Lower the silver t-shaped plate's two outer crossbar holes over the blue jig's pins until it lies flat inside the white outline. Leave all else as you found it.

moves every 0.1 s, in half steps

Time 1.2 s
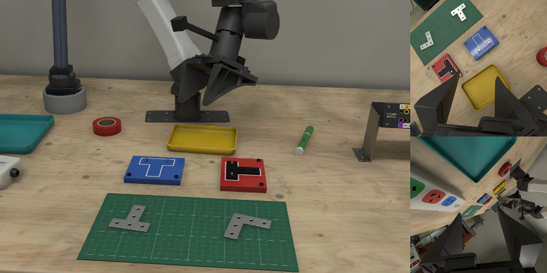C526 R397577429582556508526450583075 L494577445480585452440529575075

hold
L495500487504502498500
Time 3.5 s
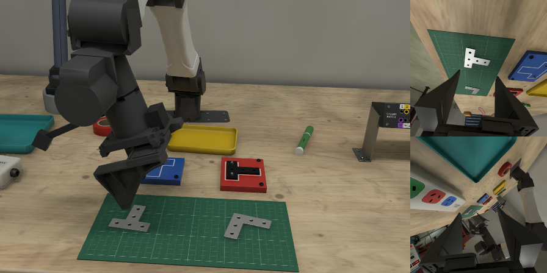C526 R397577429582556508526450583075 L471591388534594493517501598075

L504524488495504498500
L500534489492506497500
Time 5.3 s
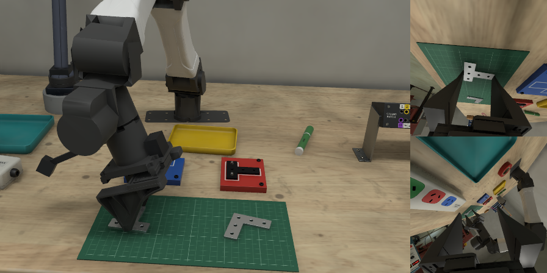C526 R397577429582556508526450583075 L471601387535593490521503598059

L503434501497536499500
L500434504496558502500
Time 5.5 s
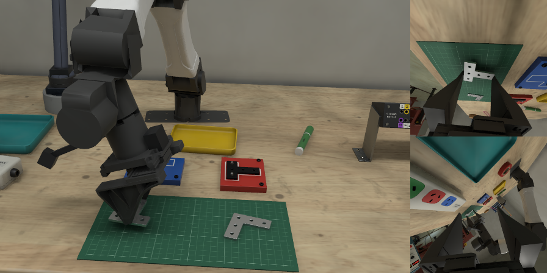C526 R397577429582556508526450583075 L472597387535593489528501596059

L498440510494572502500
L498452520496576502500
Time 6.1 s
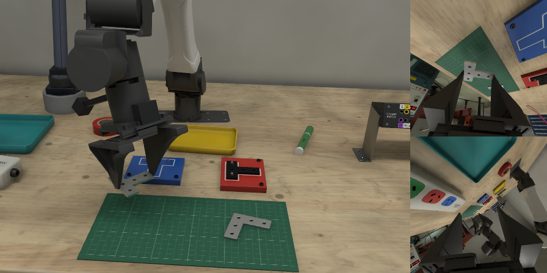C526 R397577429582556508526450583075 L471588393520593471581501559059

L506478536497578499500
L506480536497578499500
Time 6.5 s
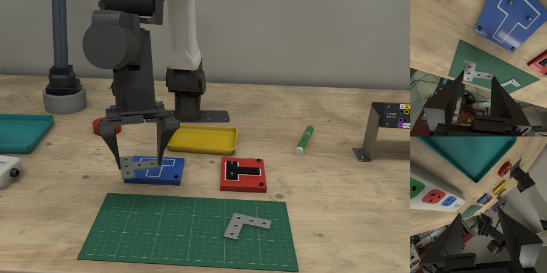C526 R397577429582556508526450583075 L472585399506593465599500517059

L505488539497578499500
L505490539497576499500
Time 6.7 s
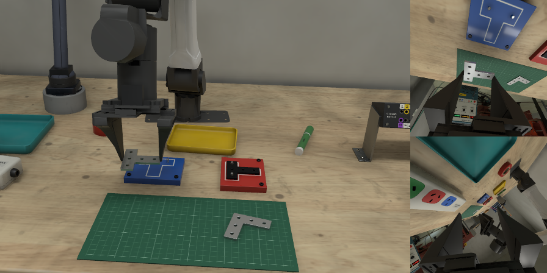C526 R397577429582556508526450583075 L473584403498594465600500494059

L505494537497576499500
L505500537497576499500
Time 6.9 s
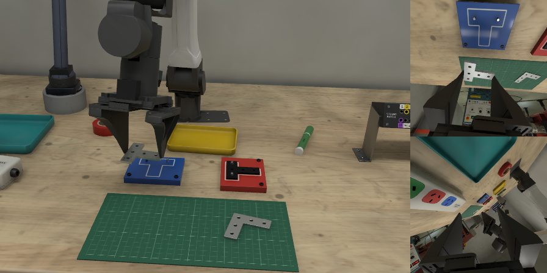C526 R397577429582556508526450583075 L473584406491594466596499472059

L503502540497578499500
L503504540497578499500
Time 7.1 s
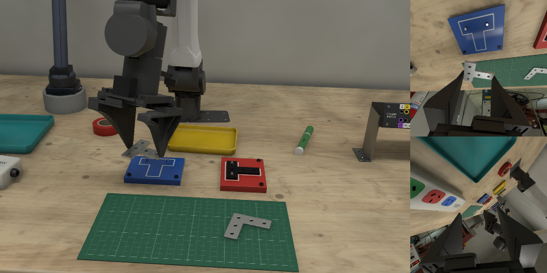C526 R397577429582556508526450583075 L473584409484594469587499451059

L505506539497578499500
L505508537497576499500
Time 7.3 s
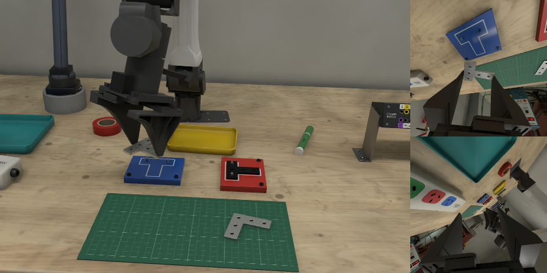C526 R397577429582556508526450583075 L473585412477593472573498432059

L505510537498576501500
L504512535498576501500
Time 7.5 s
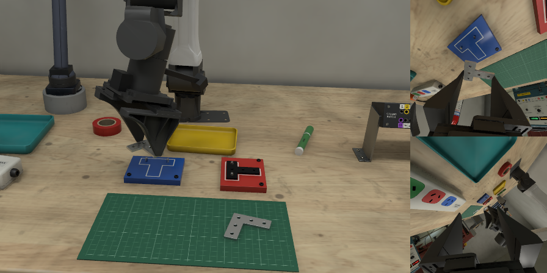C526 R397577429582556508526450583075 L474586415472593478556497417059

L505512533498576501500
L503514529497576499500
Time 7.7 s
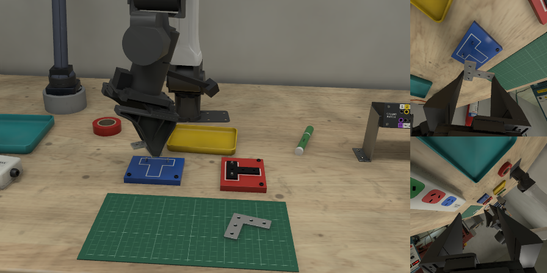C526 R397577429582556508526450583075 L474587417468593484536496407059

L504514524498574501500
L502516521498564501500
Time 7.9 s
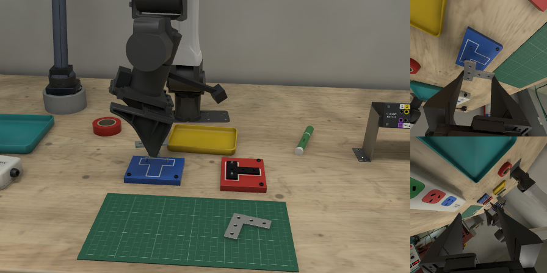C526 R397577429582556508526450583075 L474588419465593490515495401059

L502518516500546500500
L502520514503528501500
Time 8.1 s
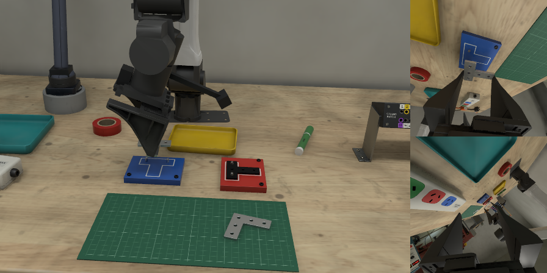C526 R397577429582556508526450583075 L474588420464593494499493400059

L502516510504514500500
hold
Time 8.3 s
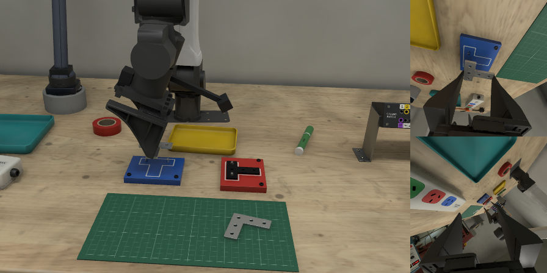C526 R397577429582556508526450583075 L474589420464593496493493400059

hold
hold
L501512508
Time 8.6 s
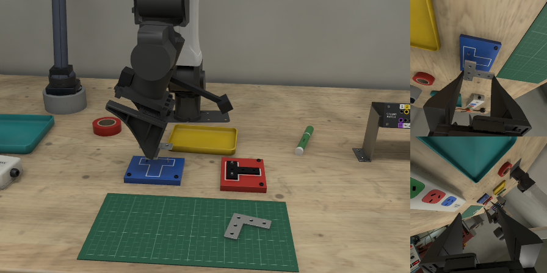C526 R397577429582556508526450583075 L474590420464593497493494400059

L500520511504500500500
L498532512506498498500
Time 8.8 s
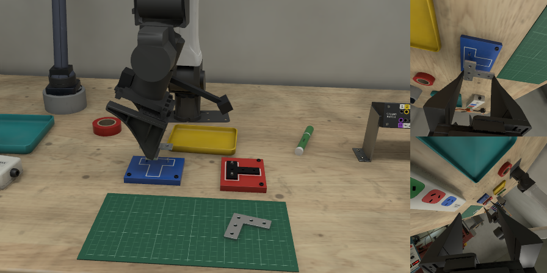C526 R397577429582556508526450583075 L474590421464593497493494400059

L499538507
L500534504503498497500
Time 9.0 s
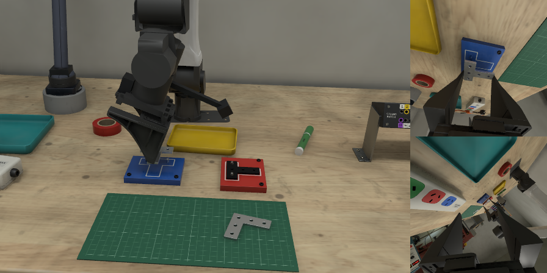C526 R397577429582556508526450583075 L474593421465594498493495400059

L499526503
L499518503
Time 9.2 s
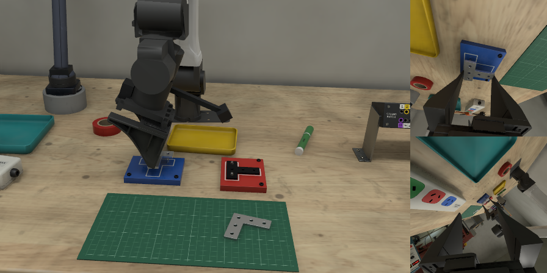C526 R397577429582556508526450583075 L474595421465594498494495400059

hold
hold
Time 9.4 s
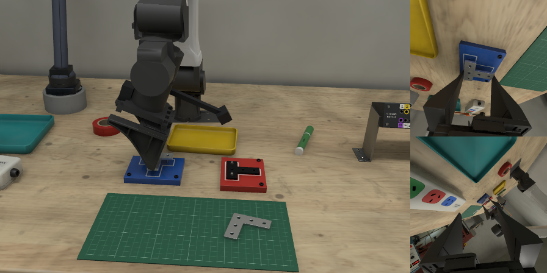C526 R397577429582556508526450583075 L474596421465594498494495400059

hold
L499506503504496498500
L501504502
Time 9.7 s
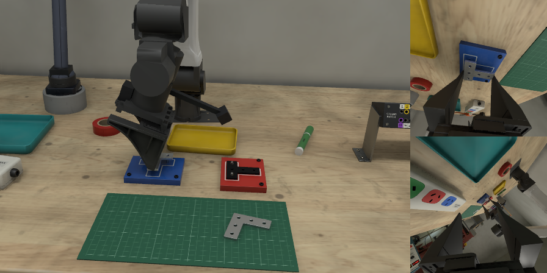C526 R397577429582556508526450583075 L474596421465594498494495400059

L501508502504496500500
L501512502506498500500
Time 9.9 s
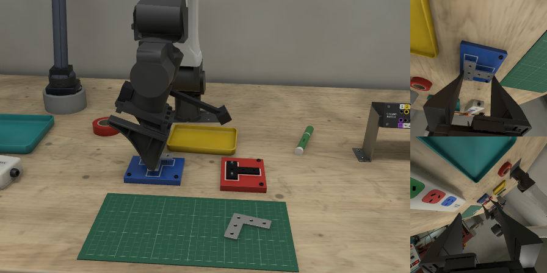C526 R397577429582556508526450583075 L474596421465594498495496400059

L501512502506498500500
L501510502
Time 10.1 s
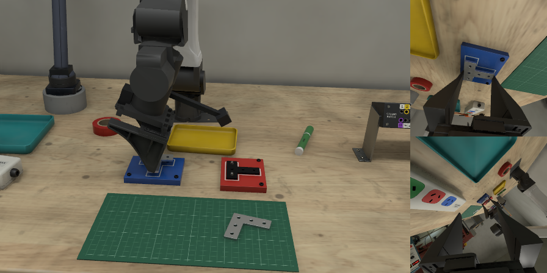C526 R397577429582556508526450583075 L475597422466594500495498400059

L502510504504500498500
L505514507506500498500
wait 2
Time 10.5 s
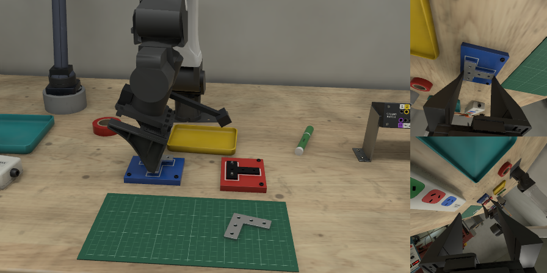C526 R397577429582556508526450583075 L475597422466594500495498400059

L504514505504500498500
L506514504499500498500
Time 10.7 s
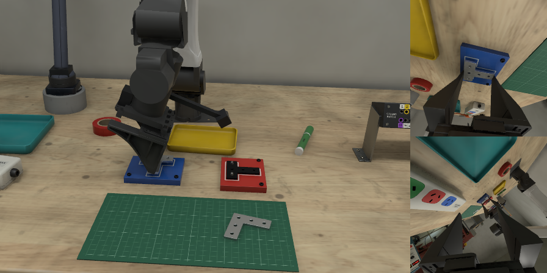C526 R397577429582556508526450583075 L475598422466594500495499400059

L504516505497502499500
L504514505496502500500
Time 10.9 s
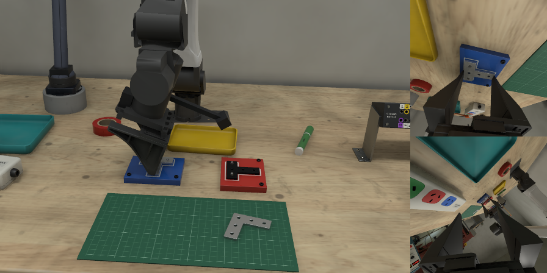C526 R397577429582556508526450583075 L475599422466594500494498400059

hold
hold
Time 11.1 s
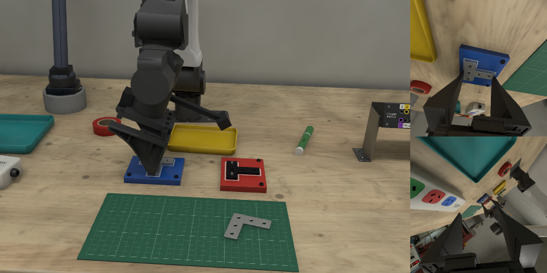C526 R397577429582556508526450583075 L475599422465594498494496400059

L503504503502500499516
L502500499
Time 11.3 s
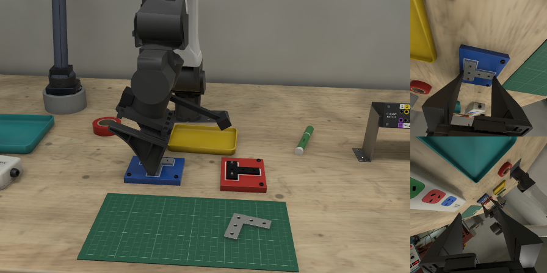C526 R397577429582556508526450583075 L475599422465594498494496400061

hold
L502496499
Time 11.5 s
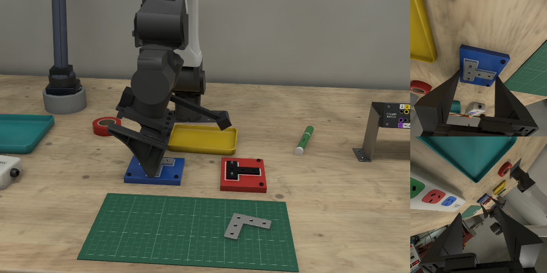C526 R397577429582556508526450583075 L475599422465594499494496400075

L502484499
L504468498
